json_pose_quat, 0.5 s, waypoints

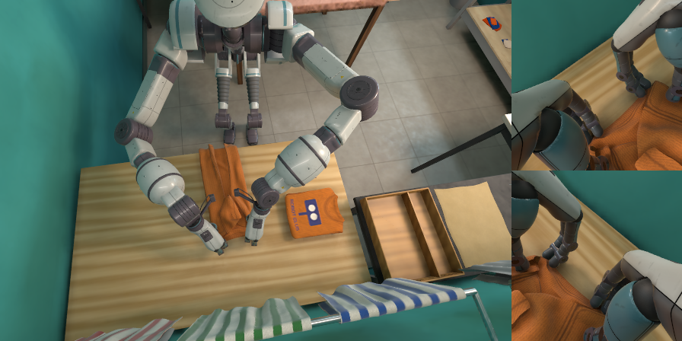R 921 -69 802, -7 7 -99, 87 49 -3, 31, tips 21 32 153, 30 83 155, 6 83 154. L 892 63 802, -4 -9 -99, -100 8 3, 29, tips 21 -33 153, 30 -84 154, 6 -82 154. Base. Camera 984 54 1814, -33 4 -94, 2 100 3
{"right": {"position": [0.921, -0.069, 0.802], "rotation": [0.050, -0.503, -0.863, -0.011], "gripper": 0.031, "thumb": [0.021, 0.032, 0.153], "index": [0.030, 0.083, 0.155], "middle": [0.006, 0.083, 0.154]}, "left": {"position": [0.892, 0.063, 0.802], "rotation": [0.046, 0.678, -0.734, 0.022], "gripper": 0.029, "thumb": [0.021, -0.033, 0.153], "index": [0.030, -0.084, 0.154], "middle": [0.006, -0.082, 0.154]}, "base": [0.000, 0.000, 0.000]}

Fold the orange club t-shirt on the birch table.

{"right": {"position": [0.912, -0.072, 0.799], "rotation": [0.048, -0.503, -0.863, -0.013], "gripper": 0.015, "thumb": [0.022, 0.039, 0.153], "index": [0.030, 0.074, 0.155], "middle": [0.006, 0.074, 0.154]}, "left": {"position": [0.884, 0.061, 0.800], "rotation": [0.042, 0.678, -0.733, 0.025], "gripper": 0.016, "thumb": [0.021, -0.038, 0.154], "index": [0.030, -0.075, 0.155], "middle": [0.006, -0.072, 0.154]}, "base": [0.000, 0.000, 0.001]}
